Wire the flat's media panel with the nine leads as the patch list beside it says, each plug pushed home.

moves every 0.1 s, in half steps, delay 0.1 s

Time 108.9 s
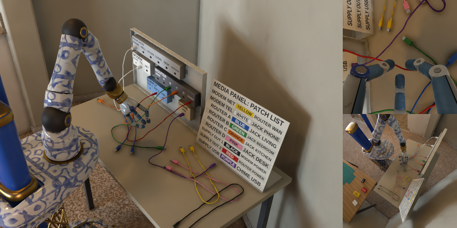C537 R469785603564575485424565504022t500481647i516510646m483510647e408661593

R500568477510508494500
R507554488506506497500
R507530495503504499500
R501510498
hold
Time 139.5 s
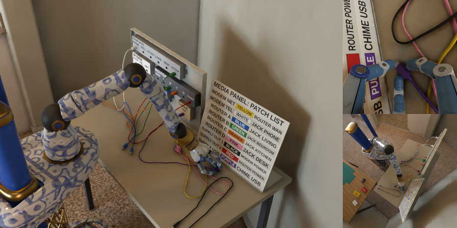C537 R551809556568571481432571519026t500481647i519511644m479510647e465695569

Rm503500500
Rm501500500
hold
hold
R485488505
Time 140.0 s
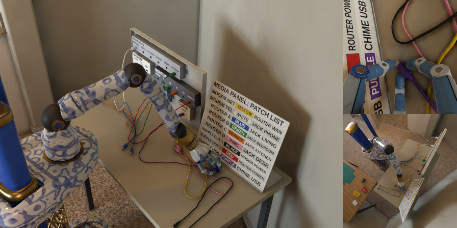C537 R551809556568571481432571519024t500481647i518510646m482510647e465695569

R472478509i501501501
R477490508
R491512504
R499520502i499500500
R500516500
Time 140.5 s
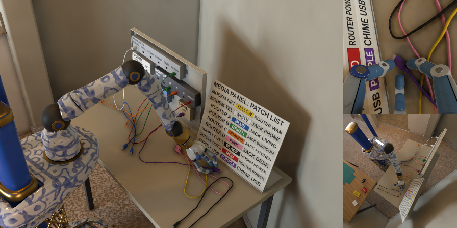C537 R546808557568571481432571519025t500481647i519511647m482510647e463692569

R500510500
Ri500502500m500501500
Ri501505500m500504501
Ri501507501m499506502
Rt500504500i491500501m508500501
Ri487496496m512496496
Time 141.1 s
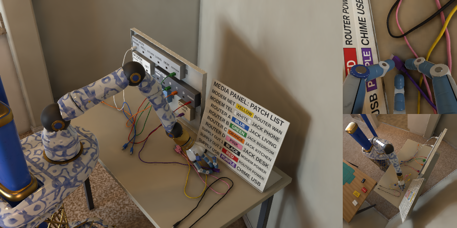C537 R547809557568570481432571519023t500481647i518509646m483509646e464694569

hold
Rm508497496
Rm505498498
Rm506498498
Rm506499498
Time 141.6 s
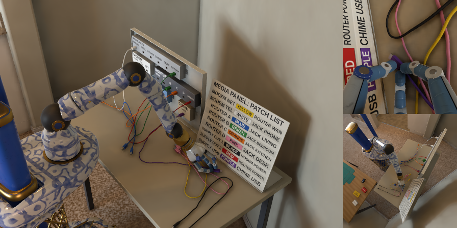C537 R547810557568571481432571519006t500485647i508505643m493505643e464694569

Rm506499498
Rm507499498
hold
hold
Ri487493491m512491491
hold
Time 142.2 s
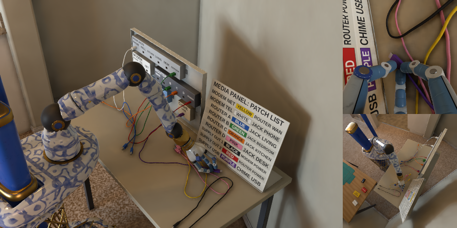C537 R547810557568571481432571519005t500485647i509504644m495505644e464694569

hold
Ri487499493m512498493
Rt500500499
Rt500499499
hold
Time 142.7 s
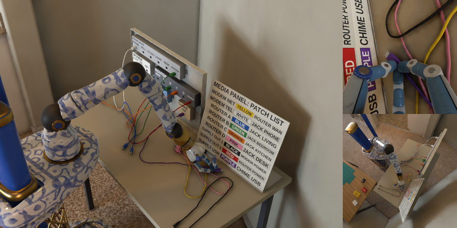C537 R547810557568571481432571519004t500485647i509500642m495500642e464694569

hold
hold
R499468502501500498500
R493436500503504495500
R462428490503512495500e462436510
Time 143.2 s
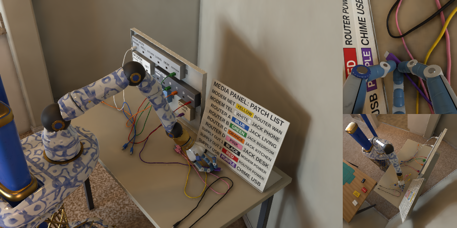C537 R547807557569570481432571519004t500484646i508500642m495500642e463692569

R430436480502518497500
R407450474503522502500
R391466465502526508500
R385478468500526512500
R383484478499524513500
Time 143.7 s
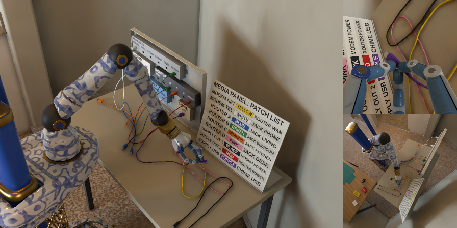C537 R527792552565571473437571532004t500484646i508500642m495500642e451674570

R385486503500516516500
R390486531500504516500
R409486565498492515500
R429486591496482514500
R448488606497476510500
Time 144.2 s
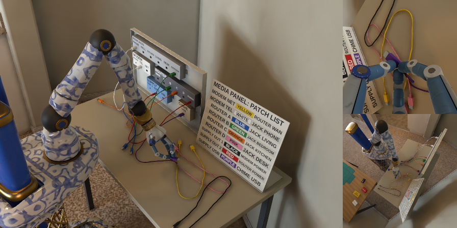C537 R497787557554578468432563537004t500484646i508500642m495500642e435662574

R455486613497472505500
R455484613496468500500
R453482609497464498500
R446480605498462496500
R443480603499460495500
